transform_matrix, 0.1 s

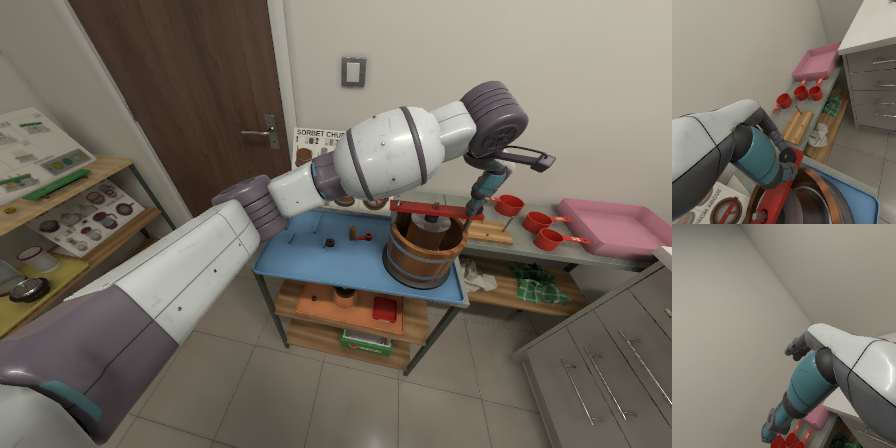R 459 -624 472, 94 29 -19, 34 -89 30, 119, tips 21 -14 152, 30 130 154, 6 130 155. L 713 -252 245, 1 0 -100, -76 65 -1, 13, tips 25 -35 153, 24 -80 155, 9 -56 78. Base. Head 10 43. Camera 221 15 588, 72 12 -68, 17 -99 0
right matrix: 0.080 0.341 0.937 0.459 0.347 -0.890 0.295 -0.624 0.934 0.302 -0.190 0.472; gripper: 0.119; thumb: 0.021 -0.014 0.152; index: 0.030 0.130 0.154; middle: 0.006 0.130 0.155
left matrix: -0.648 -0.761 0.010 0.713 -0.761 0.648 0.004 -0.252 -0.009 -0.005 -1.000 0.245; gripper: 0.013; thumb: 0.025 -0.035 0.153; index: 0.024 -0.080 0.155; middle: 0.009 -0.056 0.078
base: 0.000 0.000 0.000
head: 0.171 0.748

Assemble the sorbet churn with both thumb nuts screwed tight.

right matrix: 0.080 0.341 0.937 0.458 0.347 -0.890 0.295 -0.625 0.934 0.302 -0.189 0.472
left matrix: -0.661 -0.750 0.009 0.713 -0.750 0.661 0.003 -0.253 -0.008 -0.005 -1.000 0.244; gripper: 0.000; thumb: 0.020 -0.060 0.145; index: 0.028 -0.054 0.146; middle: 0.009 -0.055 0.079
